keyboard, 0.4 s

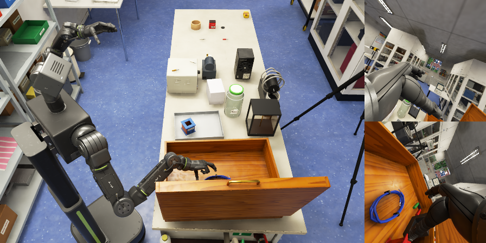R 103 1212 721, 47 83 -30, 86 -35 37, 81, tips 13 -11 103, 20 89 104, 5 89 105, -8 33 56, -18 33 50. L -356 694 1145, 73 18 -66, -67 37 -65, 81, tips 13 10 103, 18 -89 104, 3 -89 105, -11 -90 102, -24 -88 86. Camera 1368, -1 75 66, 100 1 0

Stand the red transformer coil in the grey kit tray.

R> a7 f24 s53 k4 e11 j7
